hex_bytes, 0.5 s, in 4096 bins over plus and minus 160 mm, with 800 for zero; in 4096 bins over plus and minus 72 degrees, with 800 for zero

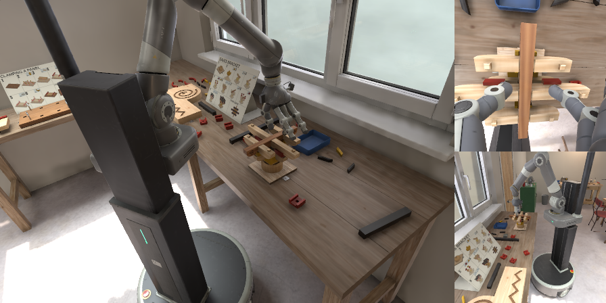R 137 557 908, 7 99 -13, 54 -15 -83, 59, tips 0 -41 176, 30 118 163, 0 41 178, -30 117 164. Base. Camera 754, -7 58 81, 99 11 0

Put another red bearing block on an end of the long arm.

628C3A76C8578197D19188008008008008277D780080080080082B7DE800800800
